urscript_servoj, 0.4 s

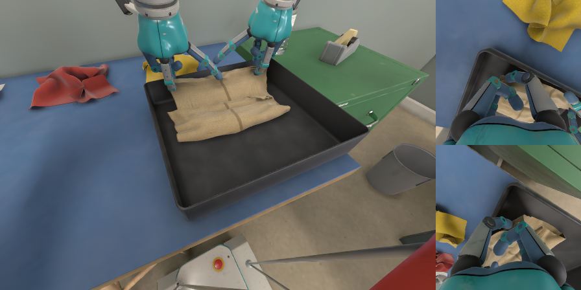R joints 51 61 -61 108 64 -77 -103, 461 -289 59, 19 1 -98, -93 33 -18, 0, tips 0 0 117, -17 0 79, 0 12 124, -98 0 107. L joints 79 1 -75 62 -116 81 57, 473 -86 65, 20 0 -98, 92 -33 19, 0, tips 0 2 118, -17 0 79, 0 -10 124, -97 0 107. Torso joints 467. Base. Head -26 52. Camera 145 -33 253, 56 -27 -78, -44 -90 0
servoj([0.8944, 1.0631, -1.0676, 1.8911, 1.1121, -1.3401, -1.7984]) # right
rq_move(255) # right
set_thumb([0.000, 0.000, 0.117]) # right
set_index([-0.017, 0.000, 0.079]) # right
set_middle([0.000, 0.012, 0.124]) # right
set_ring([-0.098, 0.000, 0.107]) # right
servoj([1.3762, 0.0177, -1.3092, 1.0797, -2.0249, 1.4078, 1.0021]) # left
rq_move(255) # left
set_thumb([0.000, 0.002, 0.118]) # left
set_index([-0.017, 0.000, 0.079]) # left
set_middle([0.000, -0.010, 0.124]) # left
set_ring([-0.097, 0.000, 0.107]) # left
set_torso([0.467])
set_base([0.000, 0.000, 0.0000])
set_head([-0.4501, 0.9007])

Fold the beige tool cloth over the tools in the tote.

servoj([0.8929, 1.1003, -1.0539, 1.9628, 1.1254, -1.3625, -1.7654]) # right
set_thumb([0.000, 0.001, 0.116]) # right
set_index([-0.017, 0.000, 0.080]) # right
set_middle([0.000, 0.005, 0.121]) # right
set_ring([-0.098, 0.000, 0.106]) # right
servoj([1.3884, 0.0493, -1.2998, 1.1800, -2.0182, 1.4527, 1.0625]) # left
set_thumb([0.000, 0.001, 0.118]) # left
set_index([-0.017, 0.000, 0.080]) # left
set_middle([0.000, -0.002, 0.120]) # left
set_ring([-0.098, 0.000, 0.106]) # left
set_base([0.000, 0.000, 0.0002])
